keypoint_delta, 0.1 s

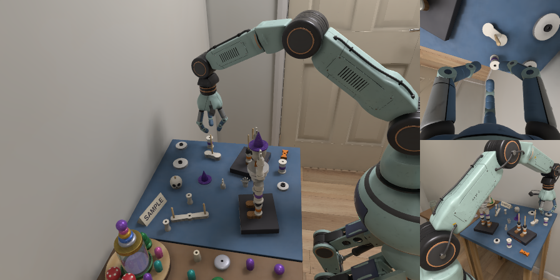R -46 640 968, 1 100 -1, -92 1 39, 38, tips 0 -27 147, 23 14 147, -23 14 147. Base. Camera 1549, -5 59 81, 100 8 0

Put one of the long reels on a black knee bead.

R487518512503501499495499504t500500500i500500500m500500500 B500500500
